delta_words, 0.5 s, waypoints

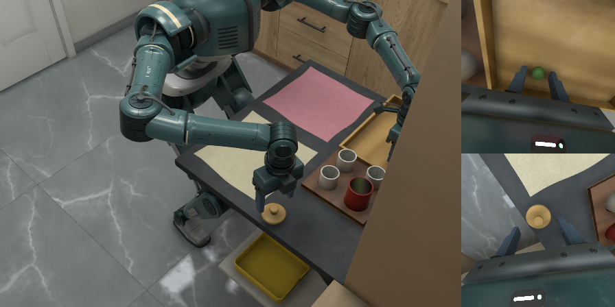R 108 931 695, -1 100 0, 85 1 52, 76. L 461 978 888, 0 100 0, 69 0 73, 44. Base. Camera 1001, 0 74 67, 100 0 0

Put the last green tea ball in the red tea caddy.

R right 0 L down 2 tipaway 0 close 20 B500500500
